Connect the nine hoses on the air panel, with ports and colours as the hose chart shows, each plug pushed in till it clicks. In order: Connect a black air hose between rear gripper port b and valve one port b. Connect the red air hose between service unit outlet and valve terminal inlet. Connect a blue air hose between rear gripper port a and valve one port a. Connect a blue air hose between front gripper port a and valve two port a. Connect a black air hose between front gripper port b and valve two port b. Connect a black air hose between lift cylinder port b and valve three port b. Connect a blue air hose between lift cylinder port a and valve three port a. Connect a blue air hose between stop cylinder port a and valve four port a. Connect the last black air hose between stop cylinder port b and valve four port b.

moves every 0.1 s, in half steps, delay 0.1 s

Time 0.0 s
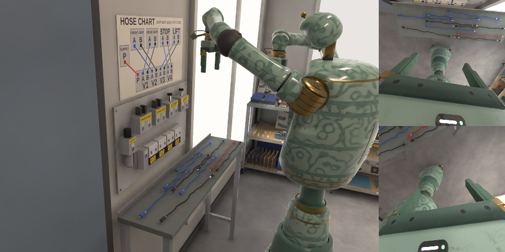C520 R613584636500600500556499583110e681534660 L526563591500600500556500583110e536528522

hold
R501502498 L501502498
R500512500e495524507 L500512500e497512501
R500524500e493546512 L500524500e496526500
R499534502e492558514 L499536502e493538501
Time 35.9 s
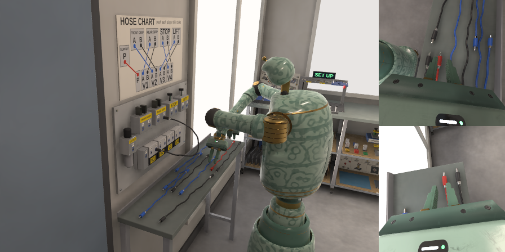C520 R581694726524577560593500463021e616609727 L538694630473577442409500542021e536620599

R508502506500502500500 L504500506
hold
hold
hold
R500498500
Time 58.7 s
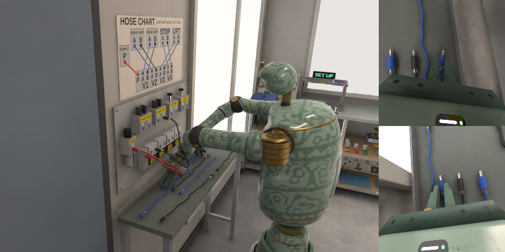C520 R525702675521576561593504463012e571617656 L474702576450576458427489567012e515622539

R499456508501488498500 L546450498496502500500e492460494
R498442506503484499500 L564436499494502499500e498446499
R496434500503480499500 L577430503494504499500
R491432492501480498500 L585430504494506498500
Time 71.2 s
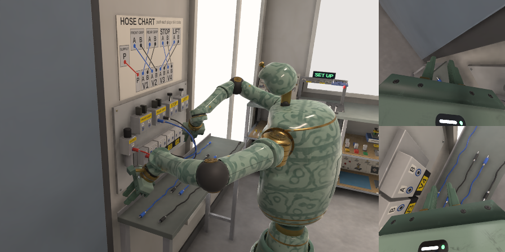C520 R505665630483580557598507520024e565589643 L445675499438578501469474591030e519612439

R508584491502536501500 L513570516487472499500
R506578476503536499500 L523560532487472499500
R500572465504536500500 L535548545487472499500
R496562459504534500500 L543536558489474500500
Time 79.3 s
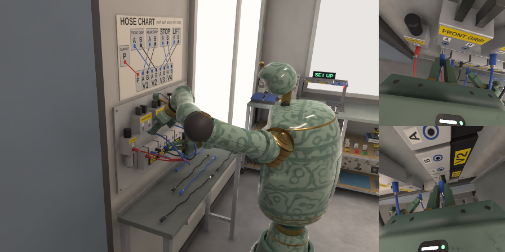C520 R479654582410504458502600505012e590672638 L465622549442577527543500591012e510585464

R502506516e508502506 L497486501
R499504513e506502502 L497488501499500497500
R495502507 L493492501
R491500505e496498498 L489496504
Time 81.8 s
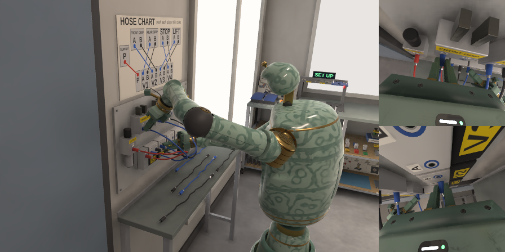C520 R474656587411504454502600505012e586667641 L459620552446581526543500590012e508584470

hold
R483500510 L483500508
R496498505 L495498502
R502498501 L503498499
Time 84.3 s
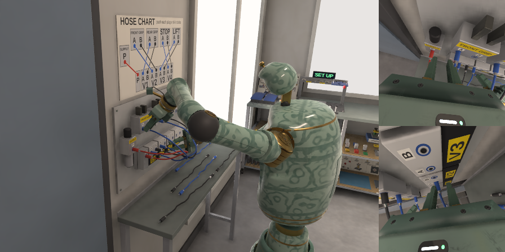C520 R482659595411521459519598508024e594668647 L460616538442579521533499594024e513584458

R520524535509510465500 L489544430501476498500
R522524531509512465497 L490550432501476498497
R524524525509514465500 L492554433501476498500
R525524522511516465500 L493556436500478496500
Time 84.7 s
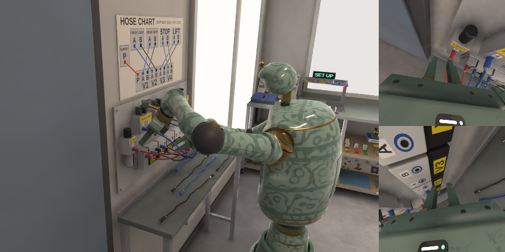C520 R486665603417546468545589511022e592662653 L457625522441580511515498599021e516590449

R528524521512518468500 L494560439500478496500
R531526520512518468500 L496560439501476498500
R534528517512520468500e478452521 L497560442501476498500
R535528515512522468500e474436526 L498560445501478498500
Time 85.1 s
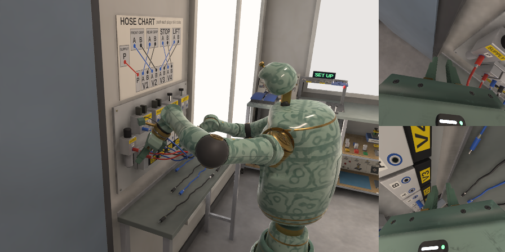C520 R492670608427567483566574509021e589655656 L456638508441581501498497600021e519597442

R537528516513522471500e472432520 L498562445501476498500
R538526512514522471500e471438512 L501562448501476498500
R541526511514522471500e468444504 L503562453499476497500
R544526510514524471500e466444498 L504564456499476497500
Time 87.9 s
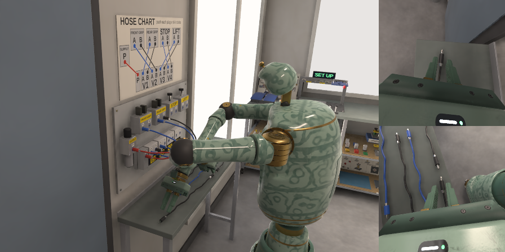C520 R535694605533576555586500449021e553619627 L481694514463577448418500557021e499614482

R507518514 L490518487500490500500
R506520516 L489518484500490500500
R506516511 L492514488500492500500
R505516504 L497516492
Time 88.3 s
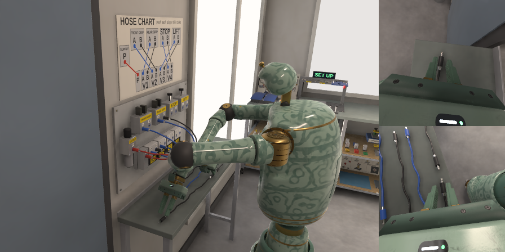C520 R536698607533576555586500449021e554621629 L479698512466577445415500552021e499616481

R502518501 L501518498
R500520500 L502518501
R500518500 L500518500
L500510500
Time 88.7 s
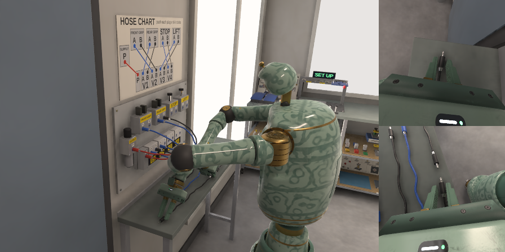C520 R536703608533576555586500449021e554624629 L479702511467577445414500551021e499620482

hold
R500500500
R500500500499500502479 L502502501500500500479
hold
R500500500500500500500
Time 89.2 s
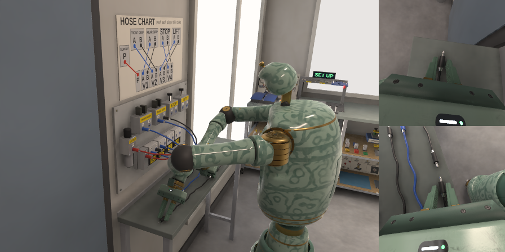C520 R536703608533577555586500449021e555625629 L479702511467576445414500551021e499620482

hold
hold
hold
hold
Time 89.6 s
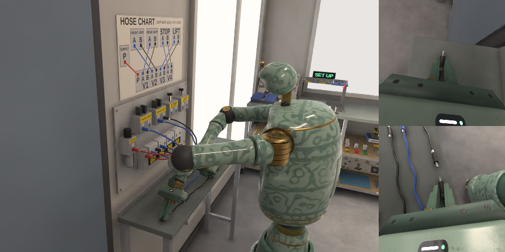C520 R536703608533577555586500449012e555625629 L479702511467576444414500551012e499620482

hold
R502494501499498502500 L500494500497500503500
R502488501497496503500 L503486499491502507500
R501476503496492505500 L509470499482504512500
R502468505495490507500 L519458502474504515500
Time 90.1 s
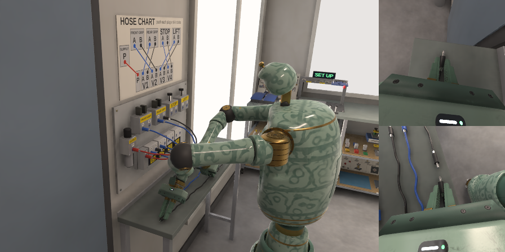C520 R536701608530578555587501451012e555623630 L480701511464572441415500552012e499619484

R502464510494486508500 L533454503471506518500e498462575
R502462512493484510500 L546452505469506517500e503460589
R501460513493484510500 L565450506470508515500e511462596
R498462514494482508500 L581452509471508512500e520466605
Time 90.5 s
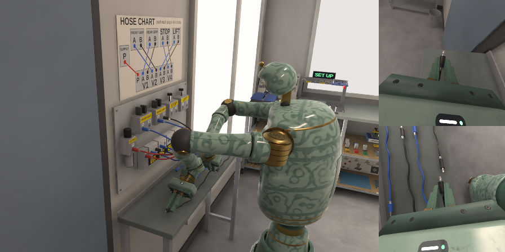C520 R536693610519582554592505460012e557617636 L487691512453554430417501556012e499611499

R497464518496480509500e519474532 L591452511475510509500e527468605
R495464517496480509500 L595452512478510506500e532474597
R491466516496478509500 L590444513482510501500e536466583
R486468513498476510500 L581434515485512496500
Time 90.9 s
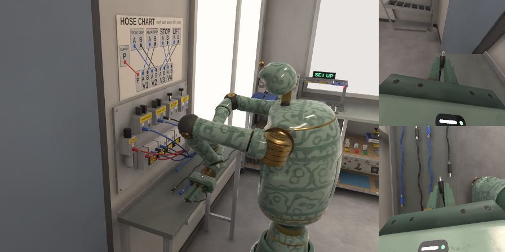C520 R535685614503585552597511477012e562609645 L509679515443537427423507564012e506602524

R481468509498474510500 L563422521488514493500
R476470505498472510500 L545412526491514492500
R470472500500472511500 L526404531493514491500
R466474498499472513500 L508400532496516489500
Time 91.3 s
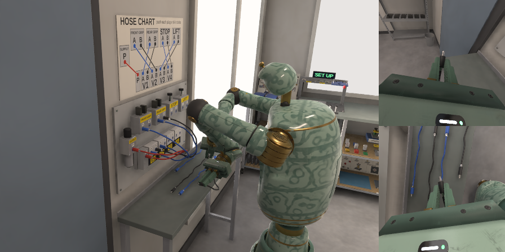C520 R530679615488586550598517494012e565604648 L518663520437536431431515570012e512592530

R465476496499470513500 L494400534498518488500e538396466
R462476492499468513500 L485402535499520487500e537400449
R460478492500466511500 L477404534502524486500e540404432
R458480491499466513500 L471410533504528486500e539416423
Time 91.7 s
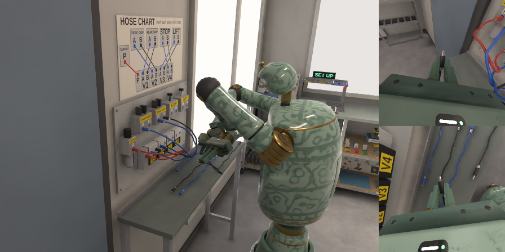C520 R522674614469584545595526517012e567600650 L516642527432542440443522579012e520570524

R459480489498466514500 L465418535506530487500e532434416
R459478489499466513500 L458424536506532485500e519456410
R460480487499468513500 L453432534506534485500e509472408
R461480485499468513500 L449440533508534486500e503486412
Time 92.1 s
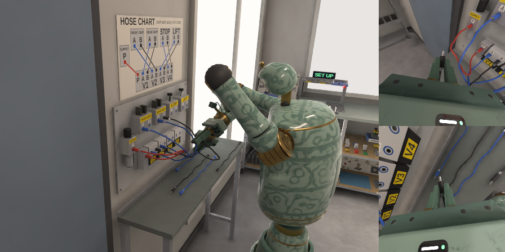C520 R513670612452581534585534540012e570599653 L508624535426552458466523591012e526555505

R463482484499468513500 L446450534509534489500
R465482485497470512500 L444458535511534490500
R463480484498472510500 L444468535512534488500
R464480482500472511500 L441478536510534487500
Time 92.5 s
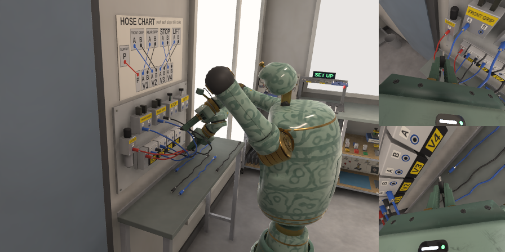C520 R505666609439576521571541557012e573600656 L496614542424562482492519598012e526555488

R463480480500472511500 L440492539510534487500
R464478478498472510500 L440504544512534488500
R464476473498472510500 L439520546511532485500
R461474468498474510500 L442530545511532485500
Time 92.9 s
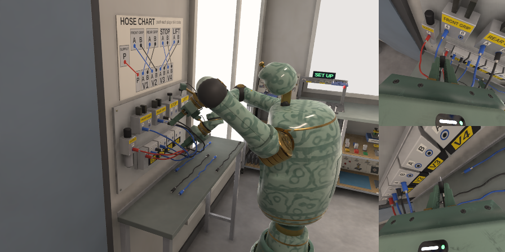C520 R496661605430571507554546570012e574602658 L483613551429570505518511598012e519563478

R461476464498478510500 L449538543510530487500
R462478462499480508500 L457540540510526487500
R466484463499486506500 L470532529508518491500
R471488466498490504500 L481522518504512495500
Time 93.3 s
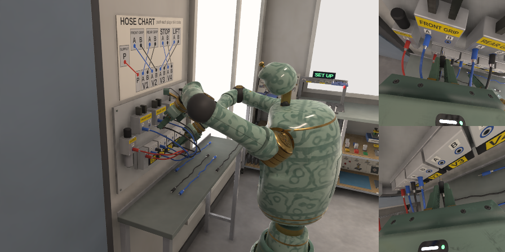C520 R488657597426567495539549578012e572603656 L472621560439576523538502593012e512574475

R481492474 L494512508503506497500
R489496484 L501504503
hold
hold
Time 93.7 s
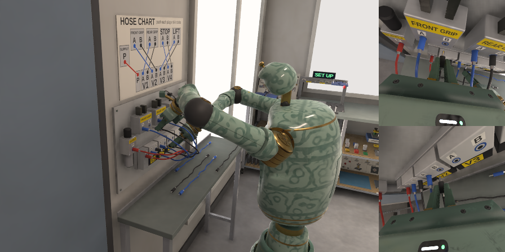C520 R484656592426567492536550579012e568603652 L470623561441576527541499591012e510577475

hold
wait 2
R500496504 L500492500
R500492511 L497488501500502500500
R501492513 L497488501
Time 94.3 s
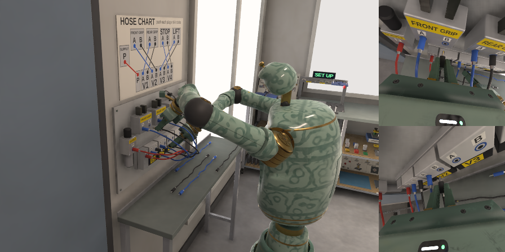C520 R483656593426566492536550579012e569603653 L470622561441576527542499591012e510577475

R501494509 L496490500499502502500
R496496505 L492494503
R491498505 L489498504
R487500505 L489500506
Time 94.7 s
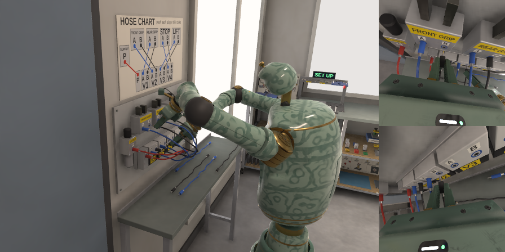C520 R483655595426566492536550579012e569603653 L469620562441576528543500590012e510577475

R486500507 L489498506
R486498507 L486498507
R487498505 L486500507
R489498506
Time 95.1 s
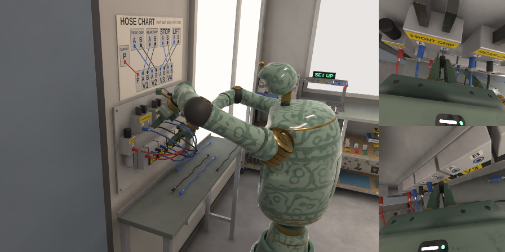C520 R480655596426567492536550579012e569603653 L466621563441576527543500591012e509577477

hold
hold
R489500504502502505500 L491500507503500503500
R484500506 L485500509504500506500
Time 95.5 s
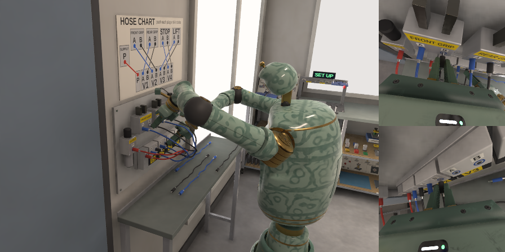C520 R480655596426567492537550579012e569603653 L465621563441576527542500591012e509577477

R483498508500500500500 L485500509500502500500
R483498510497496497500 L485498509497502492500
R478498510 L483500510499502497500
R473500512502502505500 L477502512504502506500
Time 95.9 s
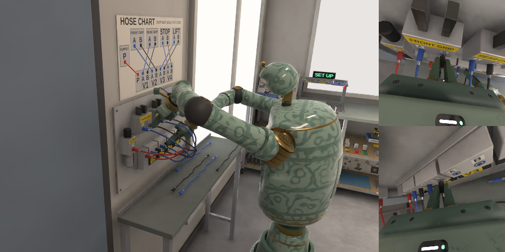C520 R479655597427568491537550579012e568603652 L464620564443578526542500591012e509577479

R468500513503504508500 L472502514
R471500512 L470502515
R470500513
hold
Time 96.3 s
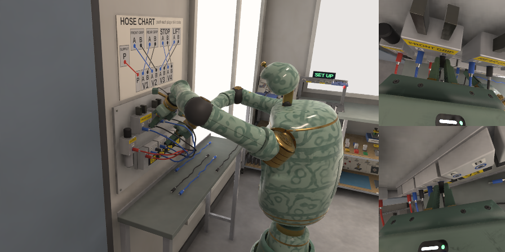C520 R478655597427568492537549579012e568604652 L463621564443577527542500591012e508578480

hold
R484498506 L486500507
R495498502 L497500503
R501498498 L502498501
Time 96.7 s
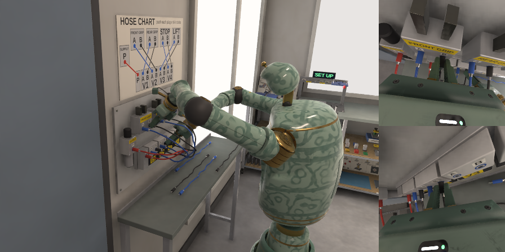C520 R478655597427568492537549579012e568604652 L463621564443577527542500591012e508578479

R505498498 L505498498501500503500
R505498498
L506498501
hold
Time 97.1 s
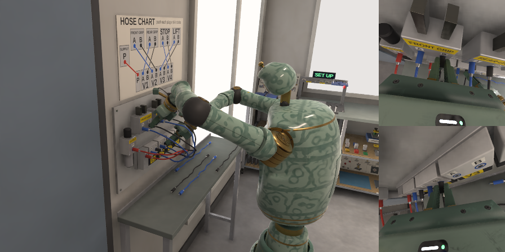C520 R478655597426566492536550579012e568604653 L463621564441576528542500591012e509577478

hold
R505498498500500500512 L504498500500502500512
R503498497
hold
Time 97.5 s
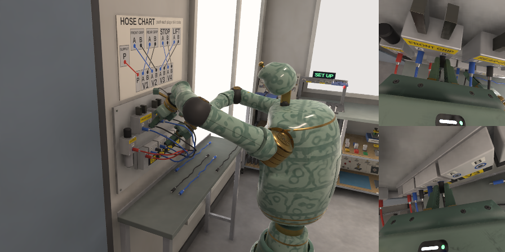C520 R478655597425566492536550579024e568604652 L463621564441576528543500590024e509578478

hold
hold
hold
R502498501
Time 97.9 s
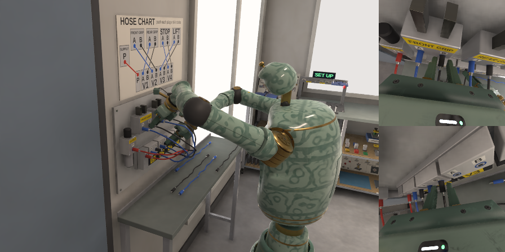C520 R478655597425566492536550579024e568604652 L464621564441576528543500590024e509578478

hold
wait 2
R510492502 L506492496
R522484505 L514482493500498500500
R536478518 L522466490
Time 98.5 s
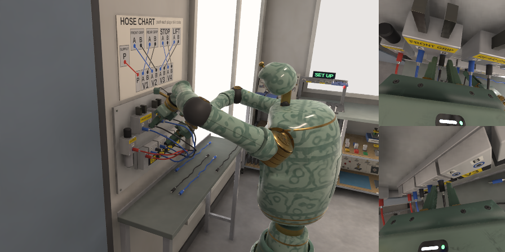C520 R480653597425566492536550579024e570602654 L465619563441576528542500591024e509577477

R548476529 L527454488
R554476536 L532450487
R555474530 L532450486
R549470508 L536462483
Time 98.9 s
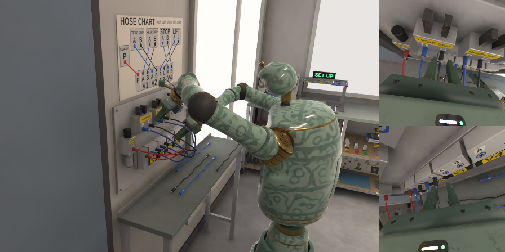C520 R490649603425566492536550579024e577600660 L470610561441576528542500591024e512573475

R540466482 L538478482
R527472472 L530490485
R515482476501498498500 L522494490
R506492487
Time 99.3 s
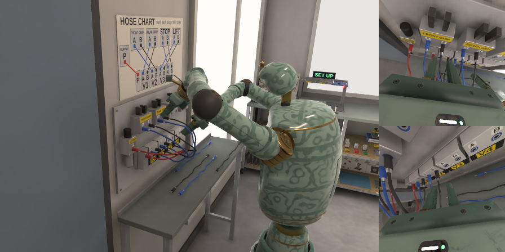C520 R497643600425566492536550579024e581595662 L477606558441576528542500591024e515570471

R504496495
R503498499
hold
hold
B499495500
